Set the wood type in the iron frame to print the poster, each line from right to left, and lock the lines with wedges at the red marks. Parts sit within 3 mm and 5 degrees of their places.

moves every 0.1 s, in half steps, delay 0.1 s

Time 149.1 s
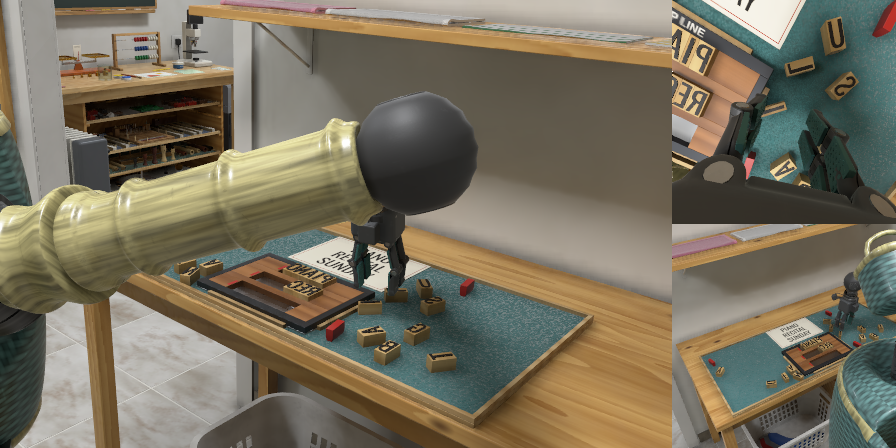C520 R524629540510598518586500449052e520543414

R495500499504576495500e493468523
R495498499503576493500
R495498499503578493500e494466541
R495498499502578492500
R496500500502576492500e493468555
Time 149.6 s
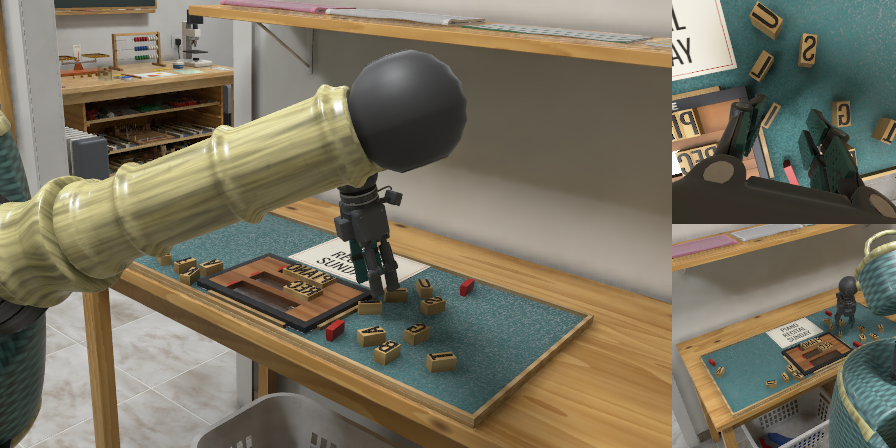C520 R523629540526596508530500405052e517534421

R496500500500576493500
R497500499498578492500e491470563
R500498500498578492500
R498500501498576492500e490476564
R498498501496576493500
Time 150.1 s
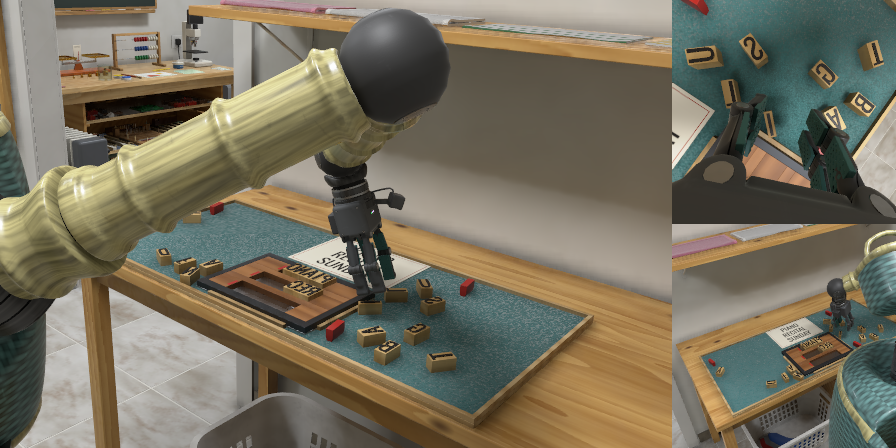C520 R522629540531595489466500406052e515525437

R497500499494578494500e492486561
R500500500494578494500
R502500499494576494500e495496547
R502498499495570496500
R500500500495562499500
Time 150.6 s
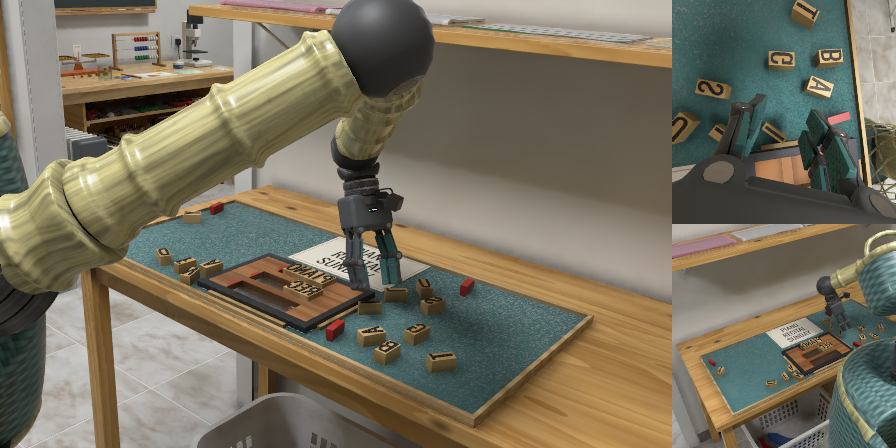C520 R522629539517592464409500459052e513522452

R500502500495546499500e486482534
R499506498497528499500e468458540
R500502500499512498500
Re487484513
R500500500500500500500
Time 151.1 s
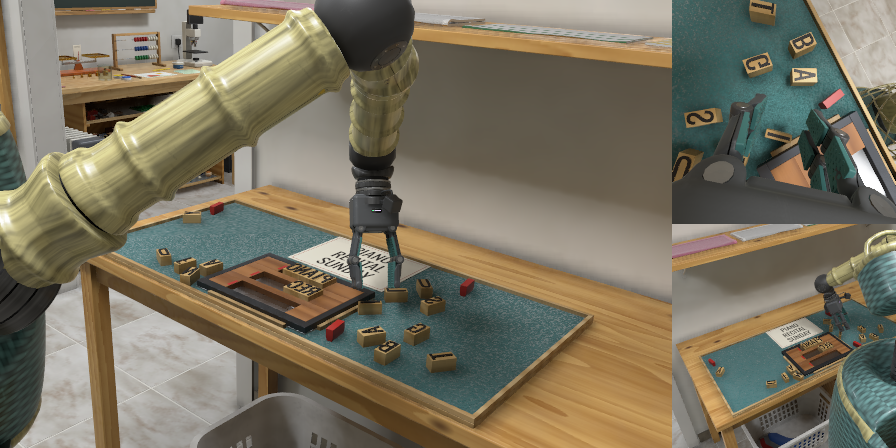C520 R522630539505591458401500488052e508516461

hold
hold
R498496501500492500500e487482505
R500494500503480501500e474466511
R497494499503460501500
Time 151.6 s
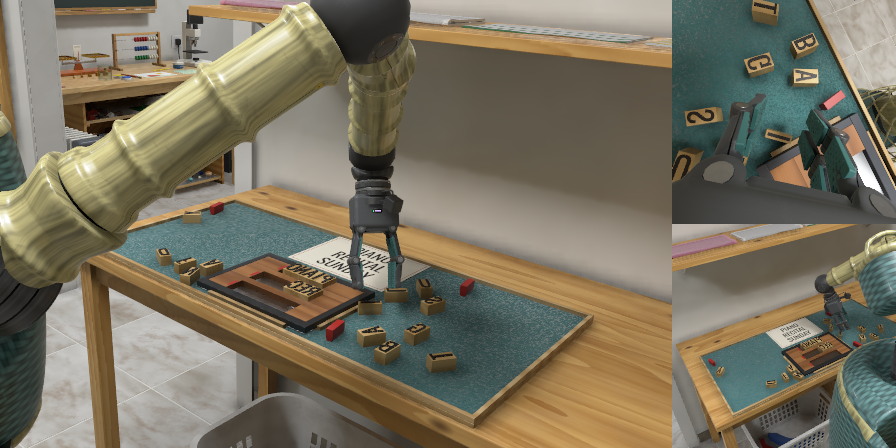C520 R522630539507591459401500484052e506514462

R497496499505442501500e495488475
R499498498507432503500
R499500498506426506500e509504448
R497498499506424506500
R499500498506424506500e515514435
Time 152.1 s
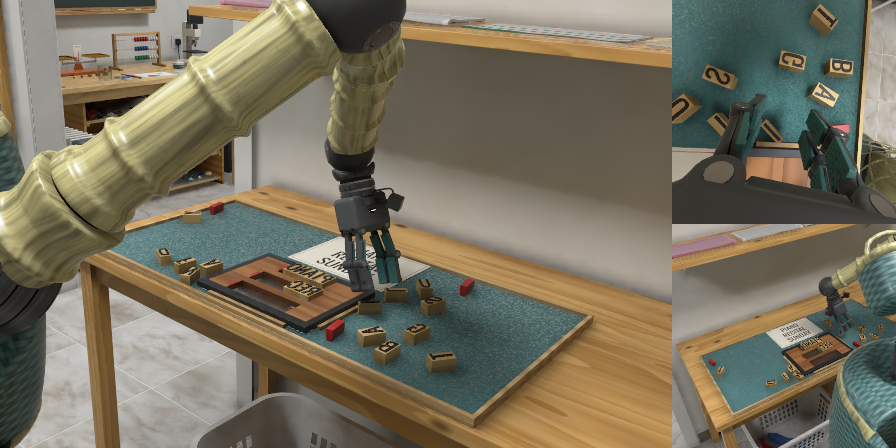C520 R522629539525593473427500432052e505510455

R499500498504424507500e519520430
R500500500504424507500
R502500499502424508500e517528427
R502500499501424506500
R502500499500422507500e518540429
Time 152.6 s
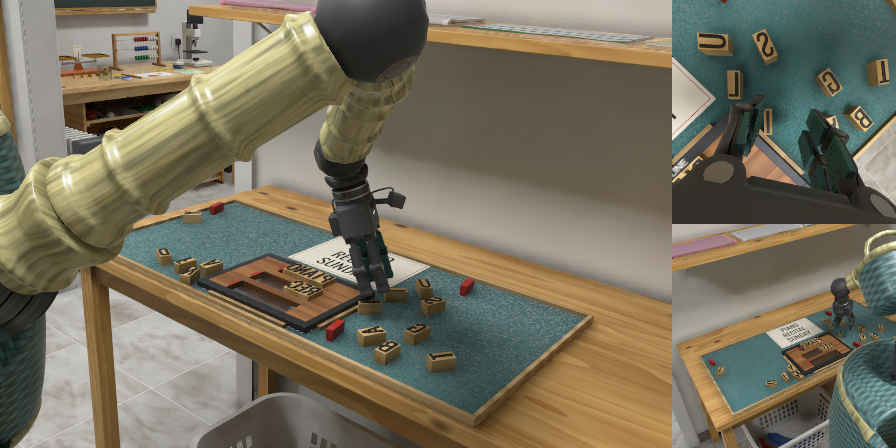C520 R522629539530595497490500400052e509515437

R503500501500422507500
R503500501498424508500e519546438
R503500501498424508500
R503500501495424508500
R504500502496422505500e514542466
